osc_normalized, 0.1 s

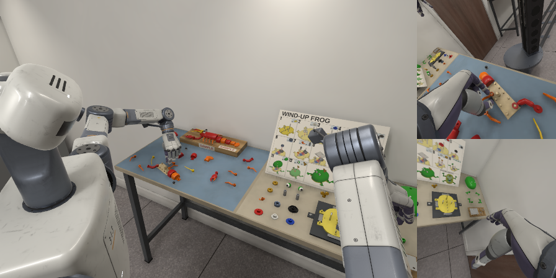R 633 -129 289, 0 0 -100, 100 0 0, 96, tips 15 -12 123, 21 106 124, 4 106 125, -13 107 122, -28 104 102. L 303 611 40, -13 -3 -99, -19 98 0, 5, tips 15 -32 124, 16 -61 125, 6 -44 75, -10 -41 66, -22 -40 59. Base. Camera 228 -386 685, 24 85 -48, 96 -29 -3

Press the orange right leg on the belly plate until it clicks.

[0.000, 0.000, 0.000, 0.000, 0.000, 0.000, -1.00, 0.000, 0.000, 0.000, 0.000, 0.000, 0.000, 0.000, 0.000, 0.000, 0.000, 0.000, 0.000, 0.000, 0.000, 0.000, -0.001, 0.004, -0.001, 0.000, 0.000, 0.000, 0.89, 0.000, 0.000, 0.000, 0.000, 0.000, 0.000, 0.000, 0.000, 0.000, 0.000, 0.000, 0.000, 0.000, 0.000, 0.000, 0.000, 0.000, 0.000]
